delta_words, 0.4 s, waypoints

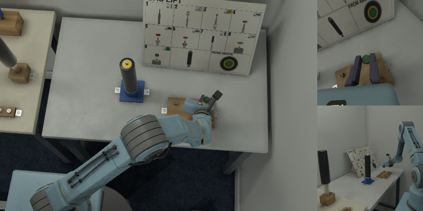R 178 1331 478, 28 56 78, 94 0 -34, 19. Camera 1415, 0 95 33, 100 0 0

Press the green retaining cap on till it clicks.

R left 109 up 95 away 26 ccw 13 close 19
